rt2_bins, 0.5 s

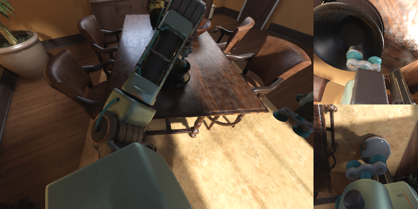R 455 51 1236, 0 0 -100, 0 -100 0, 40. L 550 597 1066, -1 2 -100, 0 -100 -2, 0. Camera 86 67 1511, 30 55 -78, 88 -48 0

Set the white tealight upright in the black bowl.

0 128 128 128 128 128 128 0 118 156 75 128 128 128 255
